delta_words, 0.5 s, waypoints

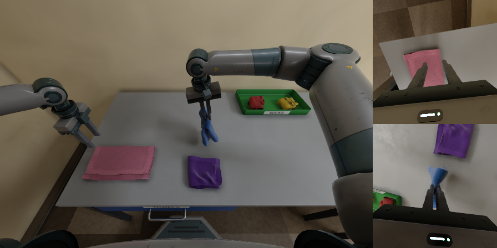R 98 452 434, 23 97 0, -97 23 -1, 8. L -423 512 352, 0 100 0, 0 0 100, 51. Base. Head 0 49. Camera 1423, 0 75 66, 100 0 0

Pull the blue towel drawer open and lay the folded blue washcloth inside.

R right 7 up 26 tipleft 1 close 4 L right 0 tipaway 0 B500500500
